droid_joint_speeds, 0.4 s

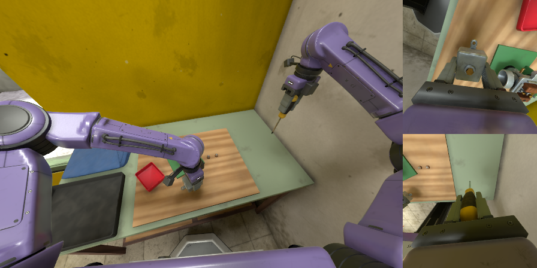R joints 115 57 88 82 -23 -143 -115, 528 -360 328, 0 0 -100, 31 -95 0, 30. L joints 117 20 64 119 -52 -77 49, 359 16 111, 0 0 -100, 88 48 0, 57. Torso joints 685. Base. Camera 130 -5 639, 67 -4 -74, -7 -100 0

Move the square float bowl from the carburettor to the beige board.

[0.01, 0.00, 0.00, 0.00, 0.01, -0.01, 0.00, 1.00, -0.13, -0.07, -0.10, -0.03, -0.21, 0.13, 0.03, 0.50, -0.002, 0.000, 0.000, 0.000]
